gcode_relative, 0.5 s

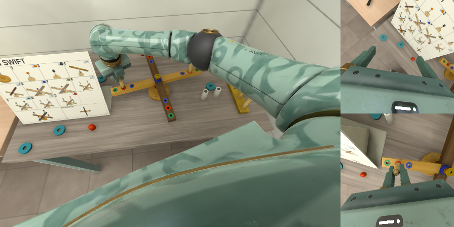R 569 16 177, 25 6 -97, 24 -97 0, 15. L 419 384 332, 47 18 -86, 35 -94 -1, 110. Base. Camera 100 -24 637, 43 -18 -89, -39 -92 0

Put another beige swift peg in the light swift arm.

T1 G91 G1 X0.9 Y5.5 Z-18.2 A-3.9 B0.3 C0.1 S0.0
